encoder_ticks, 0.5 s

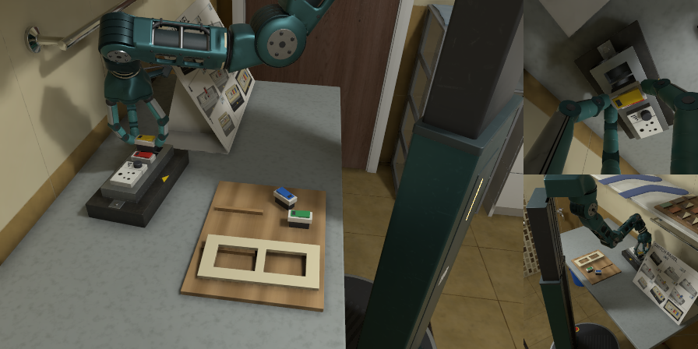R joints -51 27 72 -41 -93 -99, 430 315 102, 3 1 -100, -83 55 -2, 30, tips 0 -9 153, 45 26 153, -8 5 153. Torso joints 796. Base. Camera -264 747 572, 51 -63 -59, -77 -64 2
1467,2360,2866,1583,995,920,30,0,-9,153,45,26,153,-8,5,153,796,0,0,2048

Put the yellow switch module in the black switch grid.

1468,2361,2812,1584,1032,959,15,0,-4,151,26,15,149,-2,2,150,796,0,0,2048
